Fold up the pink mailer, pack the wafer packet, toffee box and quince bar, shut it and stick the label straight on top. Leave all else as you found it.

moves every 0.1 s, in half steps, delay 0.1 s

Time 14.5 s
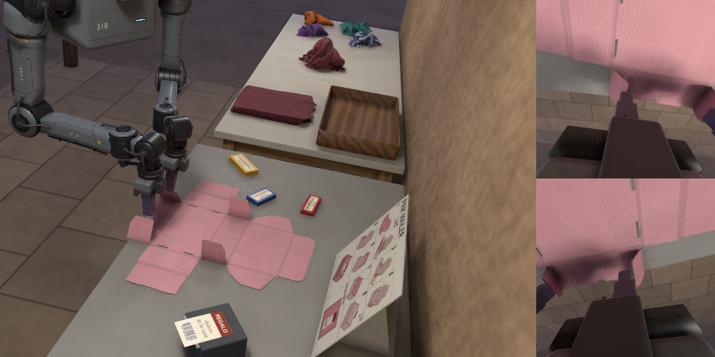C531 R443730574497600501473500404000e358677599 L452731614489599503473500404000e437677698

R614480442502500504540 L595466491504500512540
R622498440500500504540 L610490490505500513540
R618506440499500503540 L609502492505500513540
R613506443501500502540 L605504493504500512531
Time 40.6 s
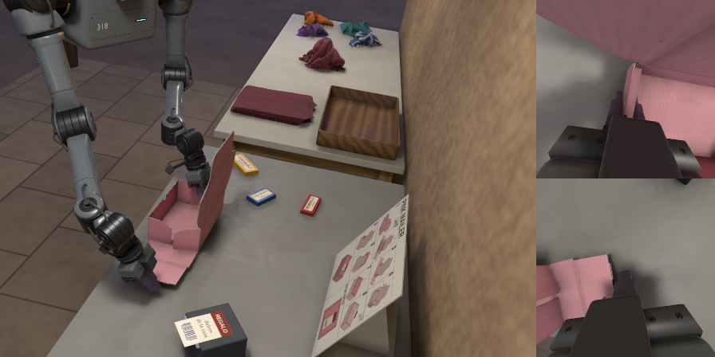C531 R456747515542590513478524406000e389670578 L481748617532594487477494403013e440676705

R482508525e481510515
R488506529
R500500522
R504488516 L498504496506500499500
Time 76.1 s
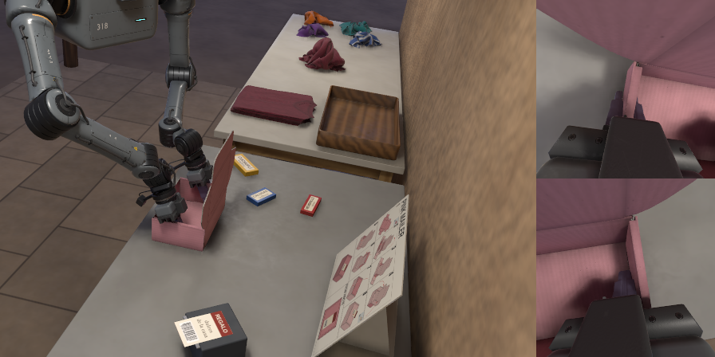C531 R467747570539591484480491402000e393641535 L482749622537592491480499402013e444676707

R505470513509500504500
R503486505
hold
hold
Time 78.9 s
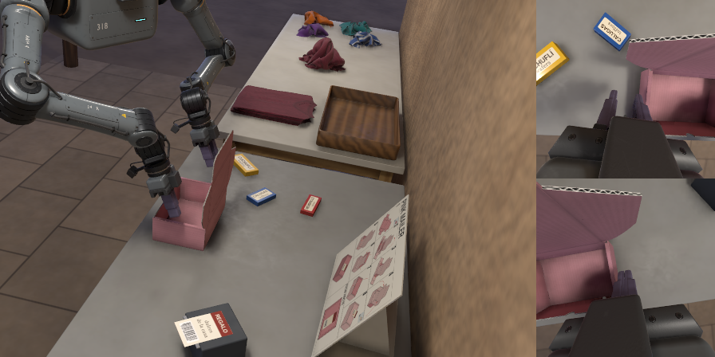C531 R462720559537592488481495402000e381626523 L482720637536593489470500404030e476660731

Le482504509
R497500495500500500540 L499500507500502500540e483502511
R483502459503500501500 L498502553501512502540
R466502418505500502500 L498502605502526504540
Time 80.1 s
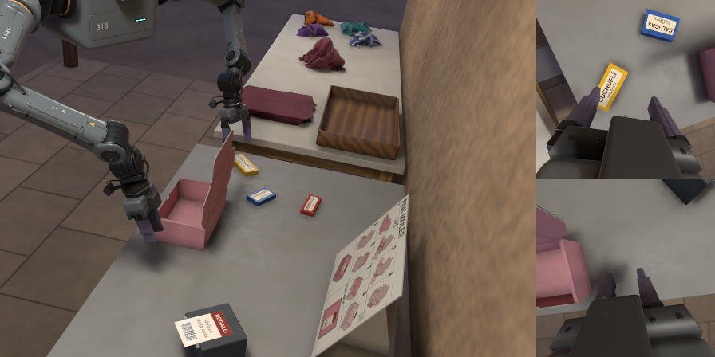C531 R453720534534594494481501402040e365619518 L505724685522595479428501430086e483614764

L524556528505532504500
L507554510505532504500
L501540502502526504500
L500520500501514502500
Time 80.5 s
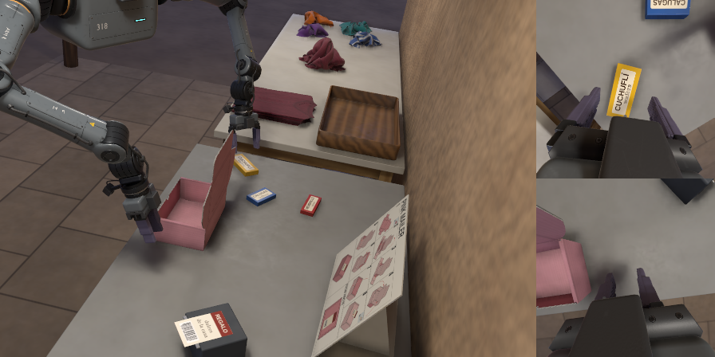C531 R452720534534594494481501402040e365619518 L508735689513596477414500448086e481620763

hold
hold
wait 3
L501498497
hold
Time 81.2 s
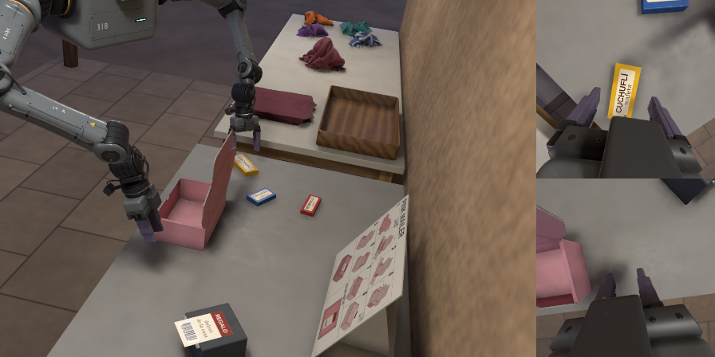C531 R452720534534594494481501402040e365619518 L508735689513596477413500450086e481621763

L501500497
hold
hold
L498524505
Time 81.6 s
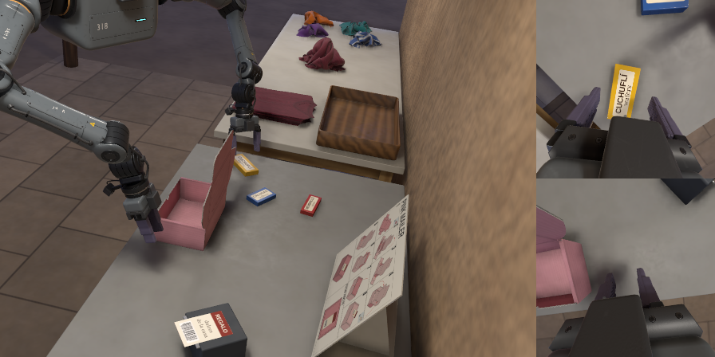C531 R452720534534594494481501402040e365619518 L508735689513596477413500450086e481621762

L498548510502500499492
L497556506
L501550502500500500478
L503538501
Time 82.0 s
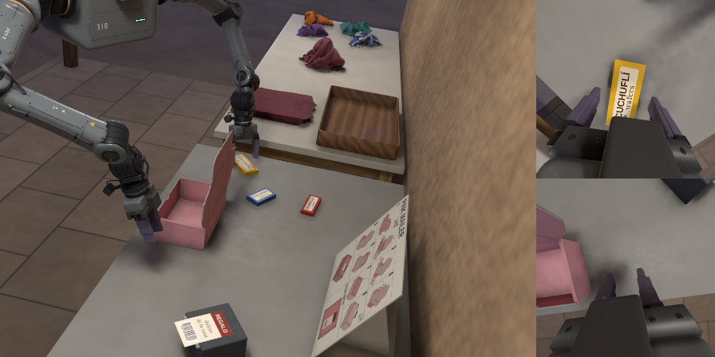C531 R452720534534594494481500402040e365619518 L508747690513597477413500450068e476631760

L500524500
L498512501
hold
L500500500
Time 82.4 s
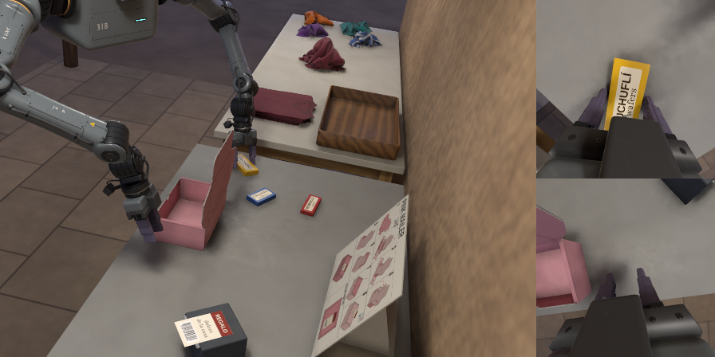C531 R452720534534594494481501402040e365619518 L508750690513597477413500450064e475634759

L500500500500500500460
L500500500500500500460
L500500500500500500460
hold
L500500500500500500460
L500500500500500500490
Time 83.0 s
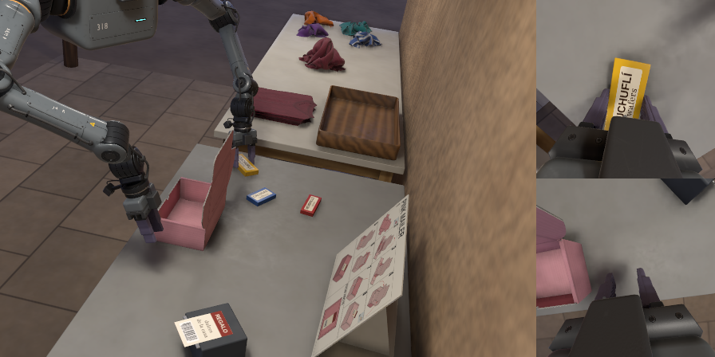C531 R452720534534594494481501402040e365619518 L508750690513597477413500450054e475634759

L500500500500500500490
L500500500500500500490
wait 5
L500476500
L500448500500498500500
R503500501 L504426503500492500500
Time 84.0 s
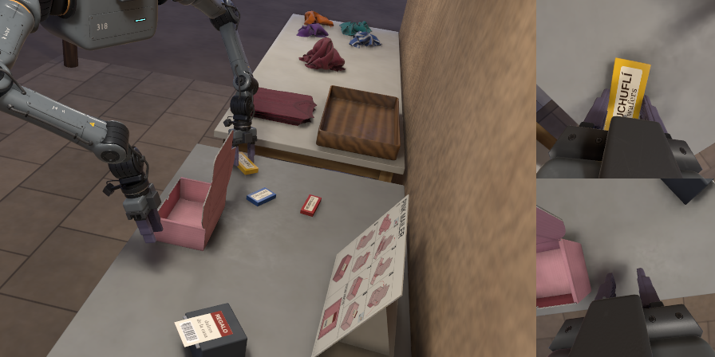C531 R452720534534594494481501402040e365619518 L508744690513597478414500449054e477629761

L500412500500484500500
L488400486500478500500
L472402467500474500500
L447436442501472502500
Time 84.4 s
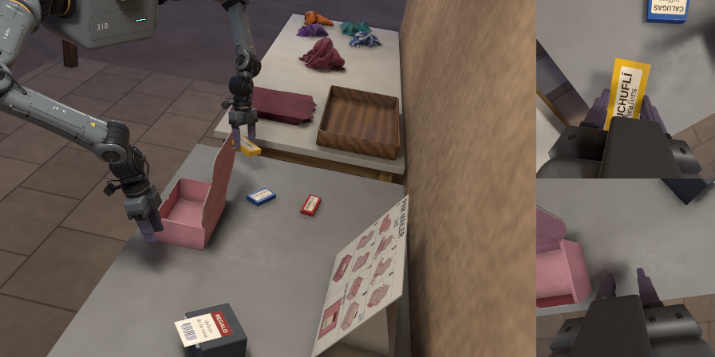C531 R453720534534594494481501402040e365619518 L505723687517596480423501436054e486612763

L426476419501470502500
L413498403498470501500
L414502401500472500500
L435500410500476500500
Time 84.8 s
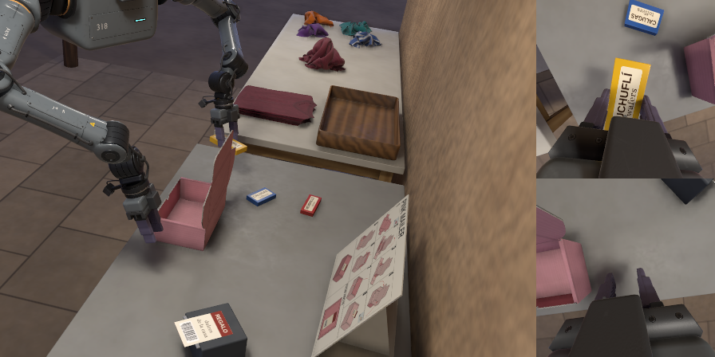C531 R452720534534594494481501402040e365619518 L486720665521597485441500419054e473640756

L457500419500480500500e464614410
L467502429500482500500e452608396
L477498431497488499500e401608394
L485500449500490500500e342590409
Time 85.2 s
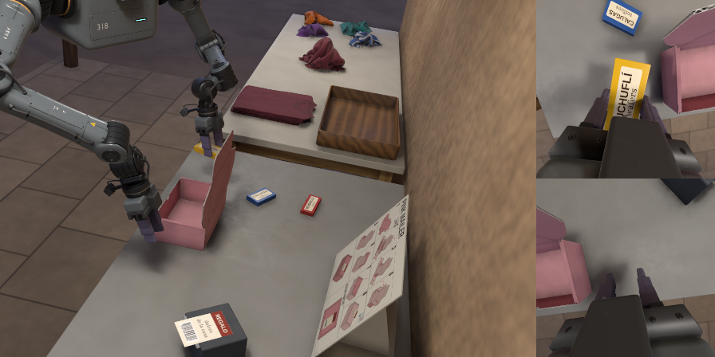C531 R453720534534594494481500402040e366619518 L480720649523596485450499413054e460664735

L490504476503490501500e354554432
L492504484503492501500e415524454
L500500479502494499500e460514467
L497498472500494500500e478508471
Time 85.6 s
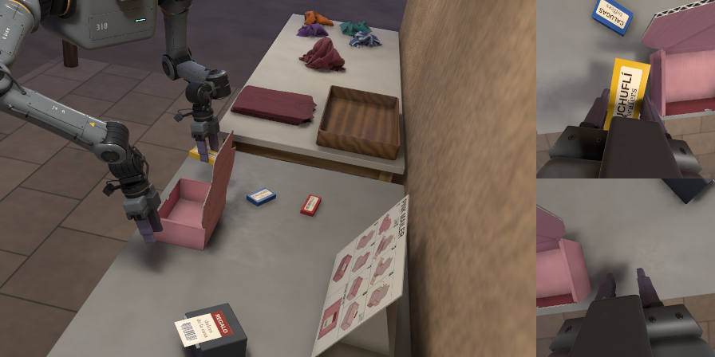C531 R453720534534594494481501402040e365619518 L479720644523597488455500410054e438672723

L493498470500492500500e492506477
L494500471500492500500e500506482
L497500472500494500500e505506484
L492498446500488500500e514510463
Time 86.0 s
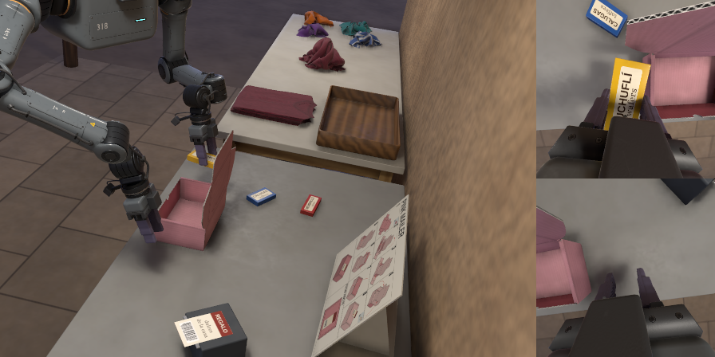C531 R452720534534594494481501402040e365619518 L478720638524597490460500408054e437674718

L485498402500478500500e525516423
L482498383500474500500e532518402
L482500392498474501500e535510407
L486514422498482501500e544502434
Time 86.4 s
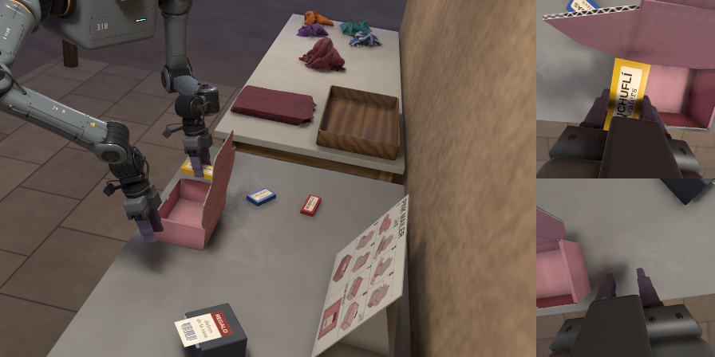C531 R452720534534594494481500402040e365619518 L474720616525597494477500403054e443677699

L491530448e556496461
L497528472e544496481
hold
L498502501
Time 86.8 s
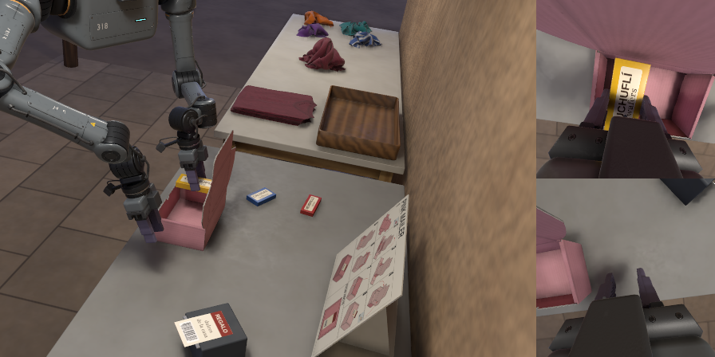C531 R452720534534594494481501402040e365619518 L473725608525597495480500402054e452676693

L498500501500500500500
L500500500
hold
L500516500
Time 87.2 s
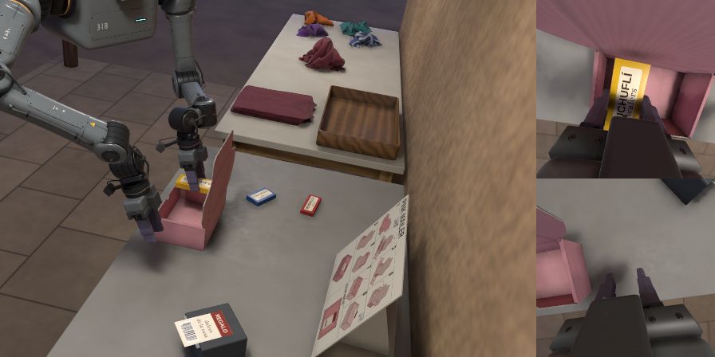C531 R452720534534594494481501402040e365619518 L473725608525597495480500402054e452676693

L498542501
L500564500
L500578500
L500574500
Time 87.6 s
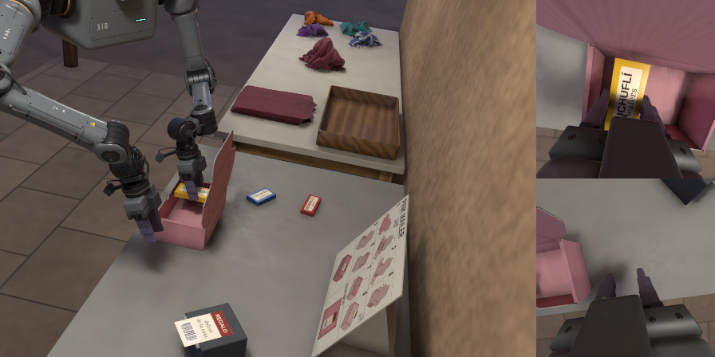C531 R452720534534594494481500402040e365619518 L473740608526596495480501402054e468672694

L498562501
L498544501
L500526500498500501516
L500512500
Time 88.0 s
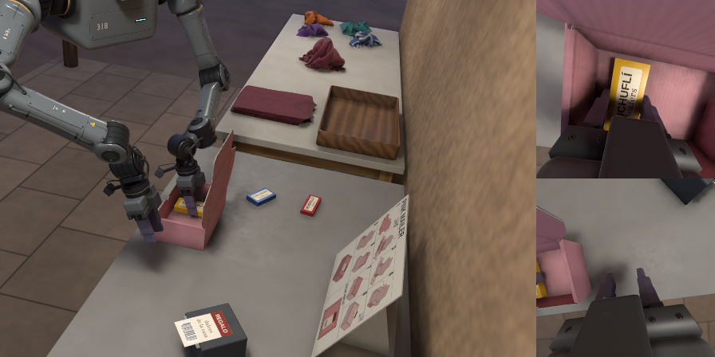C531 R452720534534594494481501402040e365619518 L473748608526597495481500402054e476669692

L500506500500500500500
hold
hold
hold
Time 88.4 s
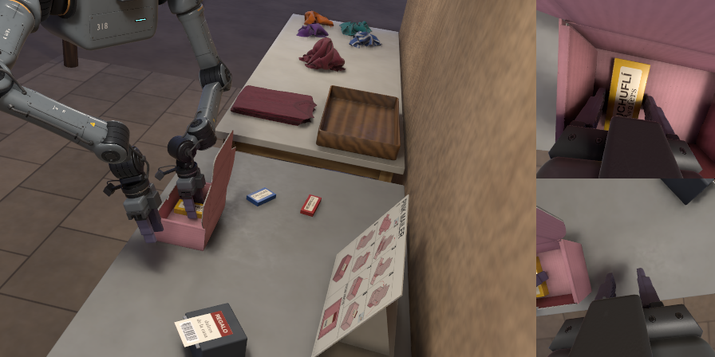C531 R452720534534594494481501402040e365619518 L473749608526597495481500402070e476669692

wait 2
L498468501
L497434499e459518512
L497414499e426528510
L500406500e393534502
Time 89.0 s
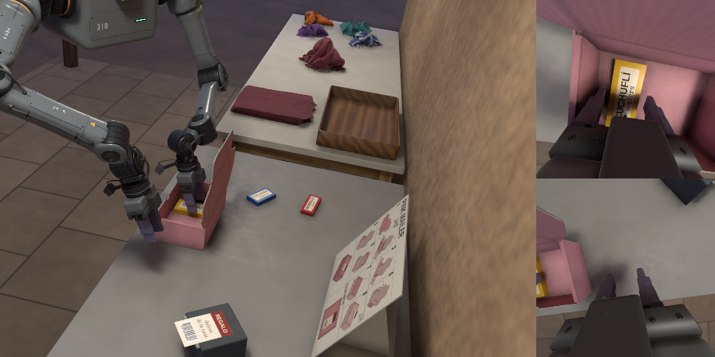C531 R453720534534594494481501402040e365619518 L472737608525597494480499402070e467673694

L496414514e380528504
L496430531
L508456566501492502500
L519478601501486502516
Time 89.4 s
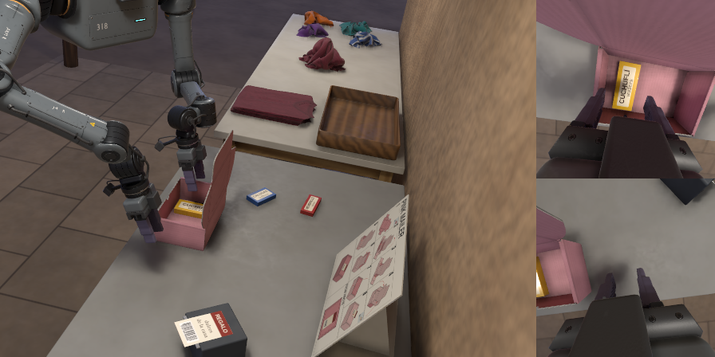C531 R452720534534594494481501402040e365619518 L472721615524597494483499402070e443677698

L528490627500478504500e430490586
L532496639499472507500e419482583
L531500642499470507500e412474573
L538500636498470505500e405472543
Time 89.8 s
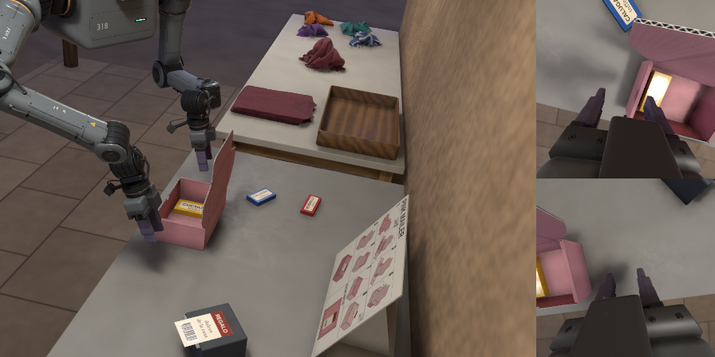C531 R452720534534594494481501402040e365619518 L479720645520598498502497400086e425673716

L563498616498470505500e408484471
L590498586499468507500e438502399
L614500537497468508500e507520367
L631500497497470508500e581528383
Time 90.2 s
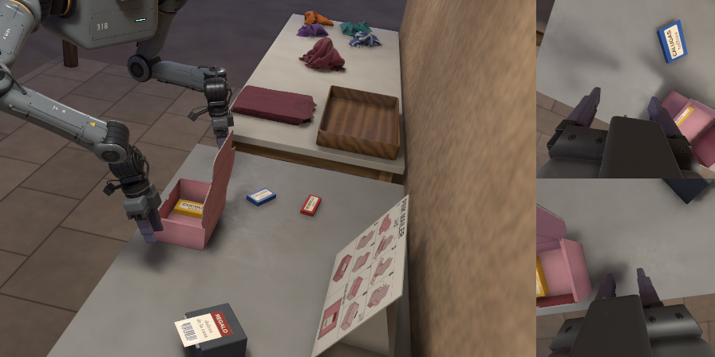C531 R452720534534594494481501402040e365619518 L493720664515599500523497403086e414673698

L639500468499470507500e625526421
L628502447498470505500e636516454
L587510416498470505500
L548520393499468507500
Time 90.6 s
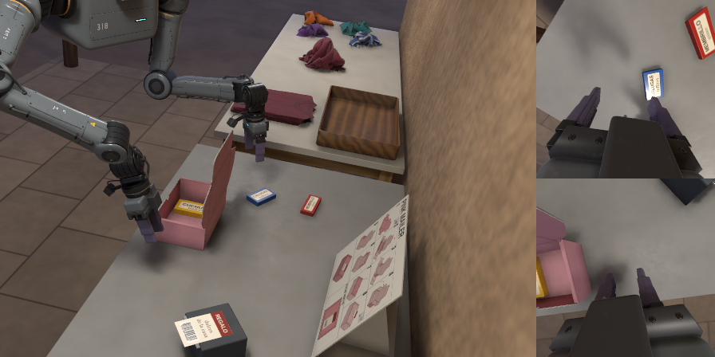C531 R453720534534594494481501402040e366619518 L522722653508600501547497412086e439676685

L521540410497468508500
L510556441497470506500
L502558470497470506500
L500548487497472506500
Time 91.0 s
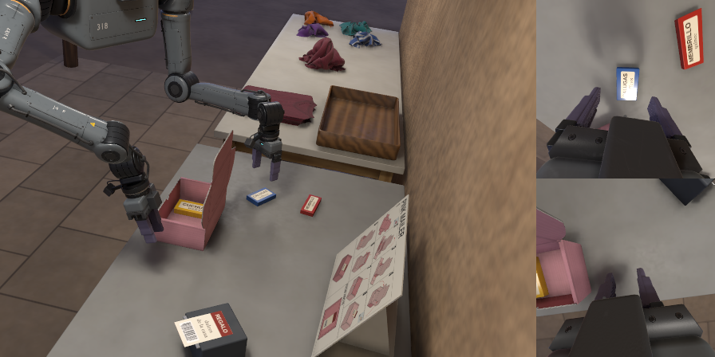C531 R452720534534594494481500402040e365619518 L525731640503600501564499423086e451676687

L499526494497484504500
L499508498
L500500500500500500500
hold
